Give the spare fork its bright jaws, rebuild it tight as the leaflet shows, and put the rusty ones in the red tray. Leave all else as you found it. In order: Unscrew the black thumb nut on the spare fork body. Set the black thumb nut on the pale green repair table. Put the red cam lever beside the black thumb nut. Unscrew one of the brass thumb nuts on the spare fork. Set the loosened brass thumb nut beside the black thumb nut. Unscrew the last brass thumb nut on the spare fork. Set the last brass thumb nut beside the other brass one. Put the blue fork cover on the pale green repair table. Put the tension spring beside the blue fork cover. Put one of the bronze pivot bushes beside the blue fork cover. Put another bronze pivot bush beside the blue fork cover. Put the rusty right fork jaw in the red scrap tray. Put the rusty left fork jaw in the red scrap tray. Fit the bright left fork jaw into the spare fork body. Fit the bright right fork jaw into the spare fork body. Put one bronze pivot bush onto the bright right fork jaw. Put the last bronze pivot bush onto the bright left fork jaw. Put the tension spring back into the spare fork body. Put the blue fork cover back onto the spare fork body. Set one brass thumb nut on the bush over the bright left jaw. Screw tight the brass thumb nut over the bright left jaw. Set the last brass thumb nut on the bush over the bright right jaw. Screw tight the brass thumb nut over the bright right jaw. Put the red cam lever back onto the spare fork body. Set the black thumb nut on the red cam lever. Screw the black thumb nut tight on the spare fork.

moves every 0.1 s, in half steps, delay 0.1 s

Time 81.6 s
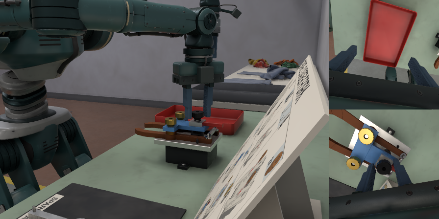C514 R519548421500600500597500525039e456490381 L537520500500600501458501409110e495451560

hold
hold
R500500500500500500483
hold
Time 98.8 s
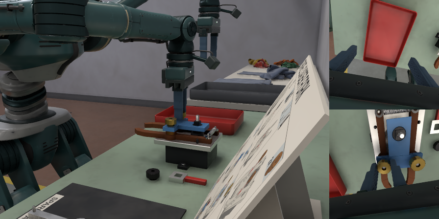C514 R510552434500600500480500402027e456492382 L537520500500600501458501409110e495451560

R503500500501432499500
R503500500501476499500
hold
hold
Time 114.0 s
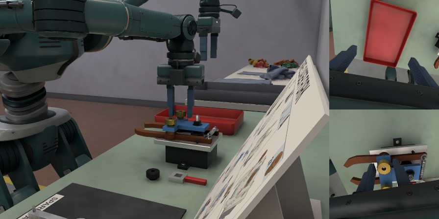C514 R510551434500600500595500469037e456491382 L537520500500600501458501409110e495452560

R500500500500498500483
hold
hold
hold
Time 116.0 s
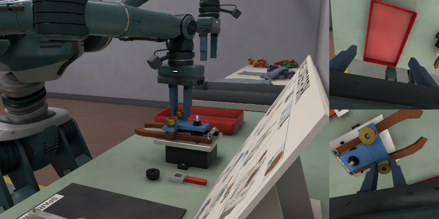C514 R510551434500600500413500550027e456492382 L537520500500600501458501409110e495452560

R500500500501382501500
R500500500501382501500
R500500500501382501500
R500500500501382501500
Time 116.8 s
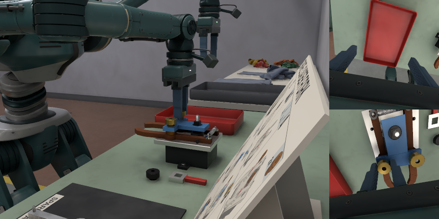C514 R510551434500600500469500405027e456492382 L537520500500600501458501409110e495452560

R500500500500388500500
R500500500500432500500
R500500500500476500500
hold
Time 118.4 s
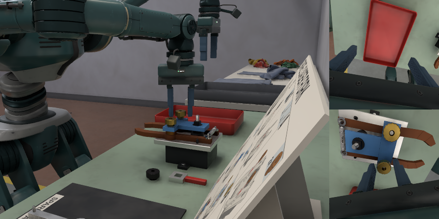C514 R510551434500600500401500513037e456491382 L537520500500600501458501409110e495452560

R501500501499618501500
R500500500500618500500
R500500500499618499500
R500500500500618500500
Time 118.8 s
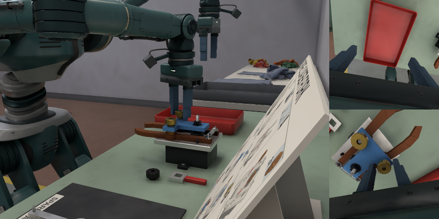C514 R510551434500600500448500585037e456491382 L537520500500600501458501409110e495452560

R500500500500618500500
R500500500499618501500
R500500500499618501500
R500500500500618500500
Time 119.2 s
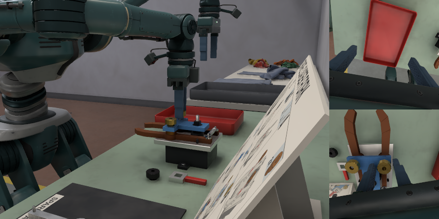C514 R510551434500600500533500594037e456491382 L537520500500600501458501409110e495452560

R500500500500618500500
R500500500499618501500
R500500500499610501500
R500500500500568500500
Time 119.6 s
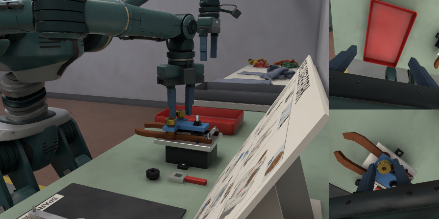C514 R510551434500600500594500534037e456491382 L537520500500600501458501409110e495452560

R500500500500524500500
hold
hold
R500500500500500500483
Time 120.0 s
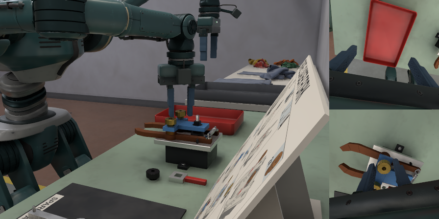C514 R510551434500600500599500514037e456491382 L537520500500600501458501409110e495452560

hold
hold
hold
R500500500500492500500
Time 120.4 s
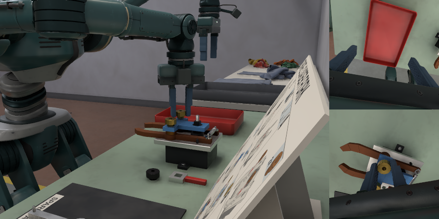C514 R510551434500600500599500514027e456491382 L537520500500600501458501409110e495452560

R500500500500450500500
R500500500500406500490
R500500500500386500500
R500500500501382499500
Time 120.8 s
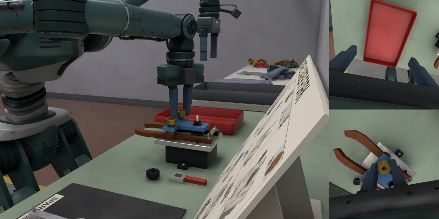C514 R510551434500600500582500558027e456491382 L537520500500600501458501409110e495452560

R500500500501382499500
R500500500500382500500
R500500500500382500500
R500500500503382500500
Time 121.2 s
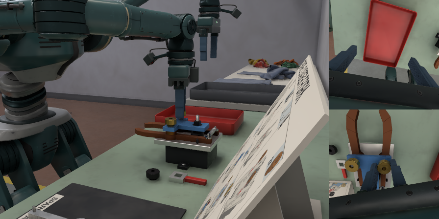C514 R510551434500600499507501600027e456491382 L537520500500600501458501409110e495452560

R500500500503382500500
R500500500501382501500
R500502500501382501500
R500502500501382501500
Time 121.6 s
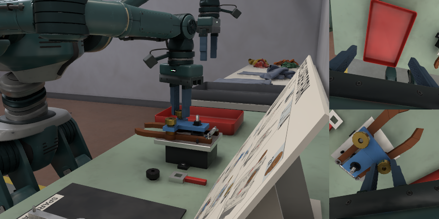C514 R510551434500600499427500568027e456491382 L537520500500600501458501409110e495452560

R500502500501382501500
R500502500501382501500
R500502500501382501500
R500502500501382501500
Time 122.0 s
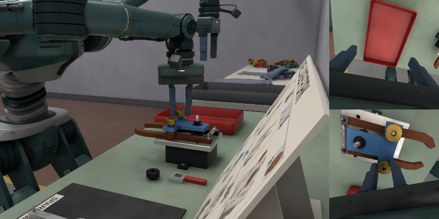C514 R510551434500600499401500486027e456492382 L537520500500600501458501409110e495452560

R500502500501380501500
R500502500501380501500
R500502500501382501500e500494500
R500502500500382500500
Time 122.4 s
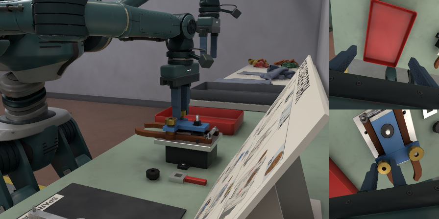C514 R510551434500600500449500414027e456492382 L537520500500600501458501409110e495452560

R500498500500382500500
R500496500500390500500
R500496500500432500500
R500496500500476500500
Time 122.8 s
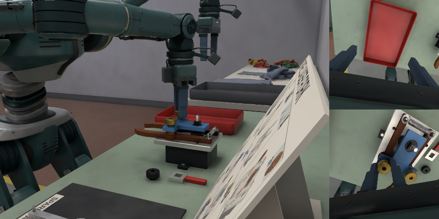C514 R510551434500600500528500404027e456491382 L537520500500600501458501409110e495452560

hold
hold
R500496500500548500510
R500496500500598500500
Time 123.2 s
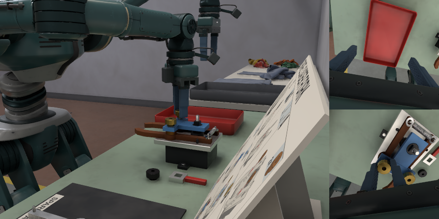C514 R510551434500600500528500404027e456491382 L537520500500600501458501409110e495452560

R500498500500616500500
R500502500500616500500
R500504500500616500500
R500502500500616500500
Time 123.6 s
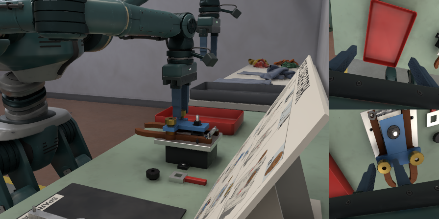C514 R510550434500600500446500416037e456491382 L537520500500600501458501409110e495452560

R500502500500616500500
R500502500500618500500
R500502500500618500500
R500502500500608500500
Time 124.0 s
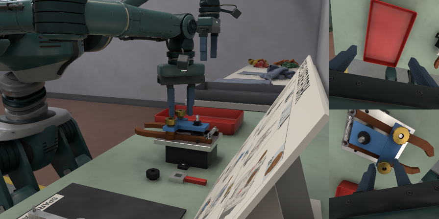C514 R510551434500600500401500489037e456491382 L537520500500600501458501409110e495452560

R500500500500568500500
R500500500
hold
hold
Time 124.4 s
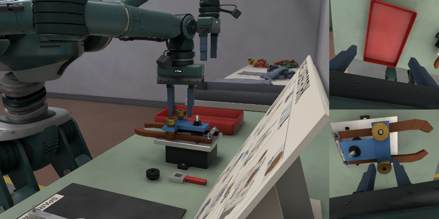C514 R510551434500600500404500530037e456492382 L537520500500600501458501409110e495452560

R500500500500500500483
hold
hold
hold
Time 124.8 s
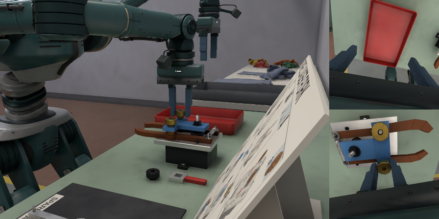C514 R510551434500600500404500530027e456492382 L537520500500600501458501409110e495452560

R500500500500474500500
R500500500500426500500
R500500500500394500490
R500500500500386500500
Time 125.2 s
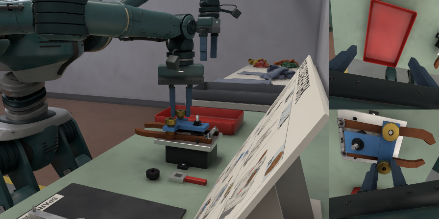C514 R510551434500600500400500494027e456492382 L537520500500600501458501409110e495452560

R500500500500384500500
R500500500500382500500
R500500500501384501500
R500500500501384501500
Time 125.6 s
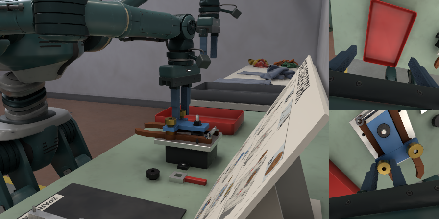C514 R510551434500600500441500419027e456492382 L537520500500600501458501409110e495452560

R500498500500384500500
R500496500501384499500
R500494500500410500500
R500496500500456500500
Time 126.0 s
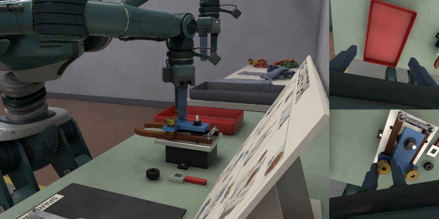C514 R510550434500600500522500402027e456492382 L537520500500600501458501409110e495452560

R500498500500488500500
hold
hold
R500476500500528500500
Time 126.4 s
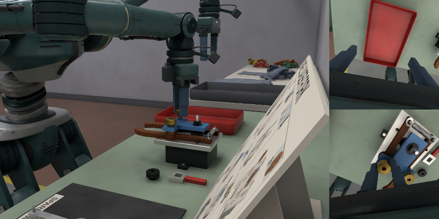C514 R510550434500600500533500405027e456492382 L537520500500600501458501409110e495452560

R497454497500556500500e497466497
R482450486500580500500e488466481
R462462473499596501500e473476462 Le500496500
R440476458500604500500
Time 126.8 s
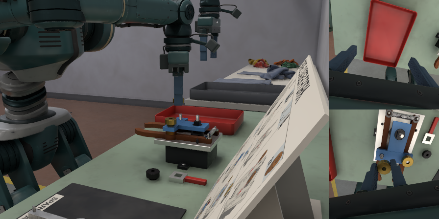C514 R507541432500600500486500401027e455487380 L537520500500600501458501409110e495451560

R422490447500606500500
R418498443499606501500
R416516441500606503500
R426544449501606501500
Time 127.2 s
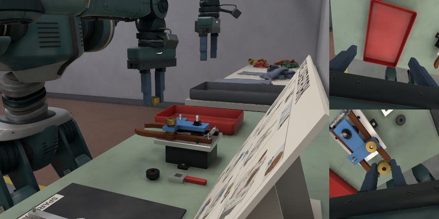C514 R491540420501600500420500440027e443484366 L537520500500600501458501409110e495452560

R440570458501606501500
R457584471500606503500
R474590483499602501500
R488584492499588501500
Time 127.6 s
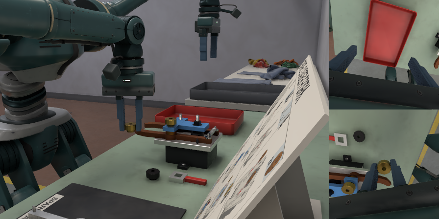C514 R479555412500600500401500516027e431491356 L537520500500600501458501409110e495452560

R496572496500568500500
R499560499499538499500e499528501
R500550500e503516503
R500536500
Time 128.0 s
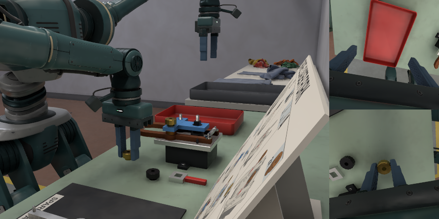C514 R478571411500600500416500554027e430499356 L537520500500600501458501409110e495451560

R500522500
R500510500
hold
hold
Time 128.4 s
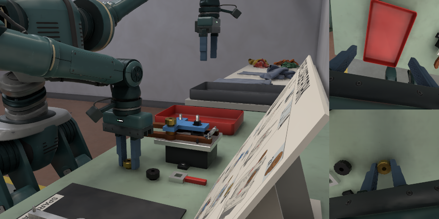C514 R478575411500600499416500554027e431501356 L537520500500600501458501409110e495451560

R500500500500500500514
hold
hold
hold
R500496500
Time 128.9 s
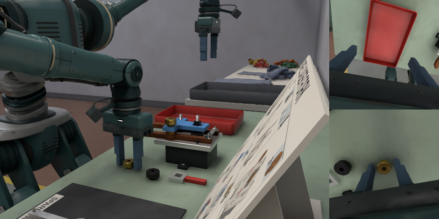C514 R478575411500600499416500554041e431501356 L537520500500600501458501409110e495451560

R500476500
R500454500500504500500
R501444501500528500500
R501442501500554500500
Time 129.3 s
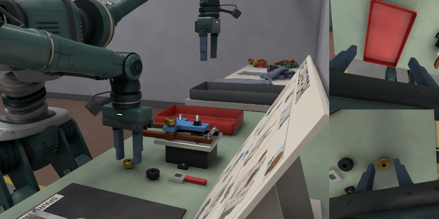C514 R478570411500600499416501555041e430499356 L537520500500600501458501409110e495451560

R506434500500578500500
R510426502500596500500
R518420505499604501500e514462506
R531420510499606501500e525458515 Le499498499
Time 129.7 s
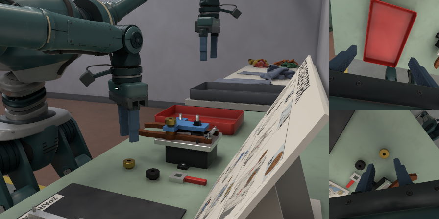C514 R479555411501600500458500591041e430494355 L537520500500600501458501409110e495451560

R550436516500606500500e537468526
R566456521500606500500e551480538
R574480524500606500500e553486543 Le501504501
R573504523500606500500
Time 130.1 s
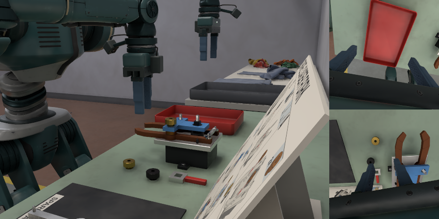C514 R490541415500600500536500593041e438487361 L537520500500600501458501409110e495451559

R559522520500604500500
R542530513500604500500
R521540505499606499500
R507540502499604499500
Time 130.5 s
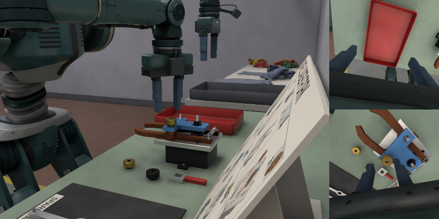C514 R502544419499600500592500540041e447488369 L537520500500600501458501409110e495452560

R500532500500588500500
R500522500500568500500
R500512500500538500500
hold
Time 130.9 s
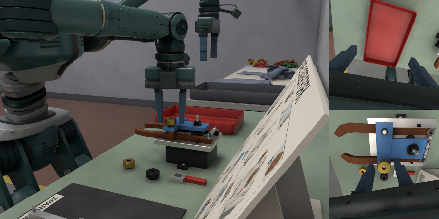C514 R503551419500600500597500475041e447491370 L537520500500600501458501409110e495452560

hold
R499500499500500500479
hold
hold
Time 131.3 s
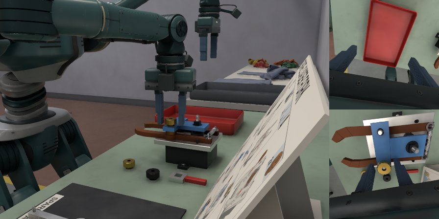C514 R503552419500600500595500470036e447491369 L537520500500600501458501409110e495452560

hold
R500500500500492500500
R500500500500450500500
R500500500500406500490
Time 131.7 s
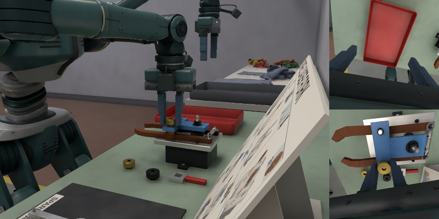C514 R503552419500600500596500471027e447491369 L537520500500600501458501409110e495452560

R500500500500386500500
R500500500500382500500
R500500500501382499500e501492499
R500500500501382499500
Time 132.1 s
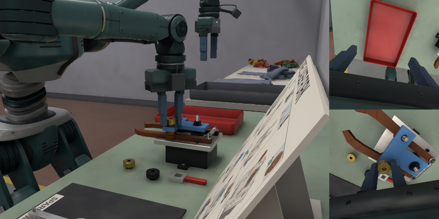C514 R503552419500600500588500548027e447492370 L537520500500600501458501409110e495452560

R500500500500380500500
R500500500500380500500
R500500500501382499500
R500500500501382499500
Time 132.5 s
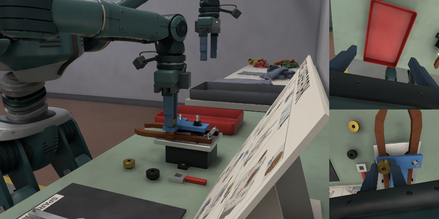C514 R503552419500600499518501598027e448491370 L537520500500600501458501409110e495452560

R500500500501382501500
R500500500501382501500
R500500500503382500500
R500500500503382500500
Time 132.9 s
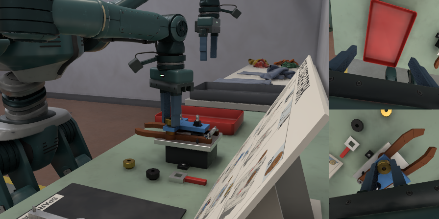C514 R503552419500600499435500576027e448491370 L537520500500600501458501409110e495452560

R500500500503382500500
R500500500500382500500
R500500500500382500500e501492499
R500500500500382500500
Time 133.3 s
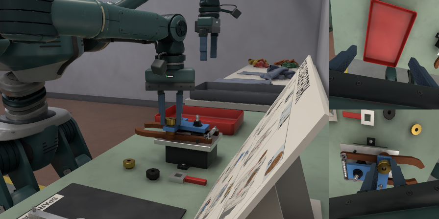C514 R503552419500600500400500497027e447492369 L537520500500600501458501409110e495452560

R500500500500382500500
R500500500500382500500
R500500500500380500500
R500500500501380501500
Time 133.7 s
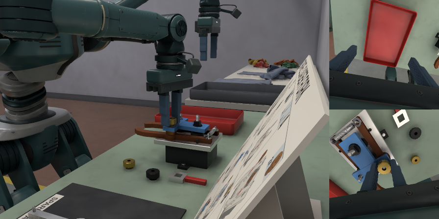C514 R503552419500600500439500421027e447491370 L537520500500600501458501409110e495452560

R500500500501382501500
R500500500501390499500
R500500500501432499500
R500500500500476500500
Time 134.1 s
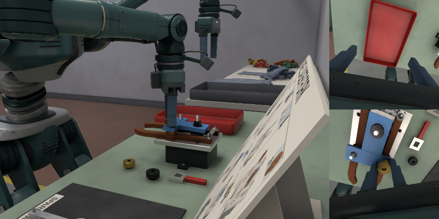C514 R503552419500600500522500402027e447491370 L537520500500600501458501409110e495452560

hold
hold
R500500500500550500510
R500500500500598500500
